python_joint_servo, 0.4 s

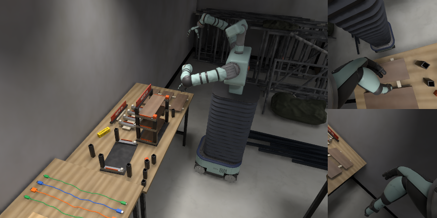R joints 85 88 -47 109 120 -103 76, 467 -310 549, 0 0 -100, 100 0 0, 81, tips 13 -10 103, 18 89 104, 3 90 105. L joints 69 37 -74 102 99 -106 -34, 442 101 202, 58 38 -72, 60 39 70, 29, tips 13 -19 105, 18 -60 106, 3 -60 106. Torso joints 311. Base. Camera -73 1899 1336, 28 -76 -59, -93 -36 1
right.servo_j([1.487, 1.540, -0.820, 1.907, 2.095, -1.806, 1.327])
right.gripper.move(0.081)
right.move_thumb(0.013, -0.010, 0.103)
right.move_index(0.018, 0.089, 0.104)
right.move_middle(0.003, 0.090, 0.105)
left.servo_j([1.211, 0.637, -1.294, 1.783, 1.735, -1.848, -0.597])
left.gripper.move(0.029)
left.move_thumb(0.013, -0.019, 0.105)
left.move_index(0.018, -0.060, 0.106)
left.move_middle(0.003, -0.060, 0.106)
torso.move(0.311)
base.move(0.000, 0.000, 0.000)

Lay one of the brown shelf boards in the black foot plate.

right.servo_j([1.487, 1.539, -0.821, 1.907, 2.094, -1.805, 1.327])
left.servo_j([0.997, 0.475, -1.430, 1.760, 1.232, -1.702, -0.942])
left.move_thumb(0.013, -0.018, 0.105)
